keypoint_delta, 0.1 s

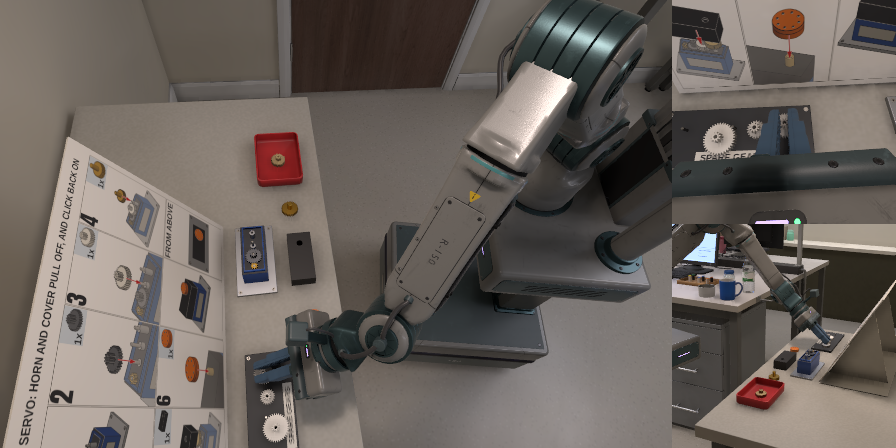R -50 654 112, -73 67 -13, -18 -1 98, 8. Camera 688, 8 87 49, 100 -9 0

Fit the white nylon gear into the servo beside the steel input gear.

R500493500498500508501500492
